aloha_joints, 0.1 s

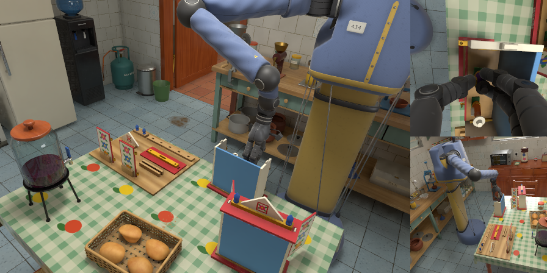R joints 83 49 -111 124 -67 -28 168, 595 -243 182, 17 -1 -99, 98 -11 17, 6, tips 0 -16 176, 15 11 178, -15 15 178. Torso joints 901. Base. Camera 1488 9 880, -74 -40 -55, -50 86 6
[1.448, 0.851, -1.938, 2.157, -1.177, -0.482, 2.928, 0.04, 0.000, -0.016, 0.176, 0.015, 0.011, 0.178, -0.015, 0.015, 0.178, 0.901, 0.000, 0.000, 0.000]

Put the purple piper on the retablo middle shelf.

[1.440, 0.849, -1.938, 2.148, -1.170, -0.488, 2.919, 0.00, 0.000, -0.005, 0.172, 0.015, 0.005, 0.175, -0.015, 0.003, 0.174, 0.901, 0.000, 0.000, 0.000]
